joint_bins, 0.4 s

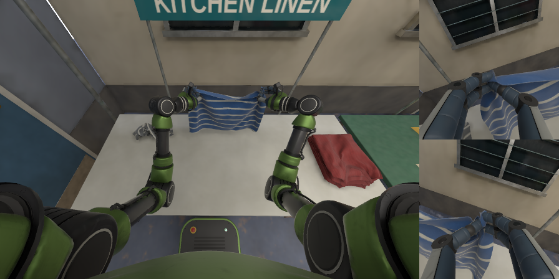R joints 20 24 114 59 -94 43, 703 -278 1190, 96 14 -23, 21 -91 34, 0, tips 0 -17 142, 12 -5 144, -12 -4 143. L joints -6 21 118 39 -83 57, 702 79 1189, 96 -14 -24, -22 -91 -34, 0, tips 0 7 143, 12 -2 145, -12 -1 146. Torso joints 625. Base. Head 0 55. Camera 107 -1 1620, 57 0 -82, 0 -100 0

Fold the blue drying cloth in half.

128 128 128 128 128 128 0 128 128 128 128 128 128 128 128 128 128 128 128 128 128 128 0 128 128 128 128 128 128 128 128 128 128 128 128 128 128 128
